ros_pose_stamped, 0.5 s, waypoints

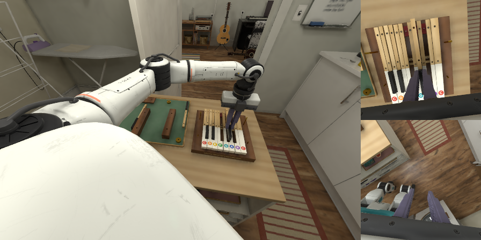R 310 -290 1075, 0 0 -100, -1 -100 0, 40. L 571 222 906, 0 0 -100, 62 -79 0, 10. Base. Head 48 44. Camera 125 61 1348, 48 53 -70, 75 -67 0
right_pose: {position: {x: 0.3103, y: -0.2901, z: 1.0748}, orientation: {x: -1.000, y: 0.003, z: -0.001, w: 0.002}}
right_gripper: {position: 0.0398}
left_pose: {position: {x: 0.5712, y: 0.2222, z: 0.9058}, orientation: {x: 0.945, y: 0.327, z: -0.002, w: 0.002}}
left_gripper: {position: 0.0103}
base: {forward: 0.0000, left: 0.0000, turn_left: 0.000}
head: {pan: 0.842, tilt: 0.771}

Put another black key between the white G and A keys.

right_pose: {position: {x: 0.3104, y: -0.2901, z: 1.0749}, orientation: {x: -1.000, y: 0.003, z: -0.001, w: 0.002}}
left_pose: {position: {x: 0.5714, y: 0.2220, z: 0.8941}, orientation: {x: 0.945, y: 0.327, z: -0.001, w: 0.002}}
left_gripper: {position: 0.0000}
base: {forward: -0.0001, left: 0.0000, turn_left: 0.000}
